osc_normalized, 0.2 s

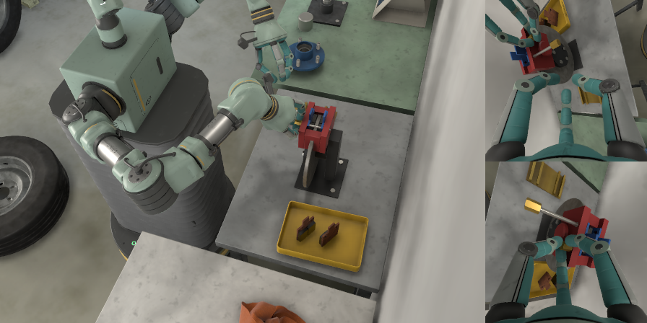R 535 -18 243, 32 51 -80, 95 -15 29, 10, tips 0 -15 147, 12 0 145, -12 -3 144. L 446 107 262, 46 -48 -75, -89 -22 -40, 23, tips 0 19 146, 17 -10 146, -17 -9 146. Base. Camera 766 -789 1217, -27 51 -82, 93 37 -7

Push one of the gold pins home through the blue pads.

[-0.056, 0.004, -0.010, 0.000, 0.000, 0.000, 1.00, 0.000, 0.000, 0.000, 0.000, 0.000, 0.000, 0.000, 0.000, 0.000, 0.002, -0.003, -0.002, 0.000, 0.000, 0.000, 0.68, 0.000, 0.000, 0.000, 0.000, 0.000, 0.000, 0.000, 0.000, 0.000, 0.002, 0.000, 0.001]
